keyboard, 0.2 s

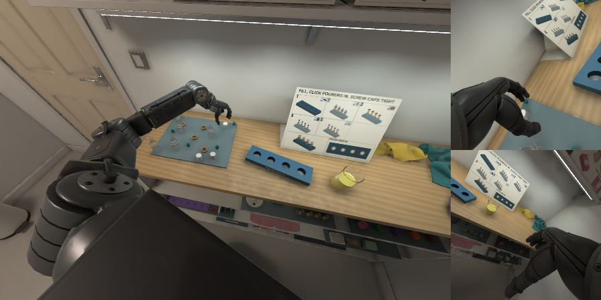R 540 299 -113, 0 100 0, 53 0 85, 81, tips 13 -10 103, 18 89 104, 3 90 105, -11 90 102, -24 88 86. L -9 470 554, 11 99 -6, -72 4 -69, 50, tips 12 -8 104, 20 -70 105, 5 -71 105, -8 -33 55, -18 -33 50. Base. Head 32 52. Camera 1473, 0 79 62, 100 0 0

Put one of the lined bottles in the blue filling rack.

L> a29 f5 w8 i1 j2
